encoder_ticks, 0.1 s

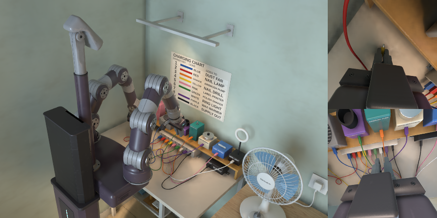R joints -18 16 17 110 -24 17 40, 475 -82 164, 37 0 -93, -1 -100 0, 14. L joints 10 33 34 93 -70 8 91, 490 289 16, 28 17 -94, 52 -85 0, 9. Torso joints 661. Base. Camera -642 -956 1154, 64 57 -51, 69 -73 4
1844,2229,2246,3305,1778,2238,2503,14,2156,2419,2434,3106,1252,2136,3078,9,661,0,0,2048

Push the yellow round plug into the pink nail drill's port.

1844,2229,2246,3304,1779,2239,2502,14,2158,2428,2421,3111,1259,2133,3071,0,661,0,0,2048
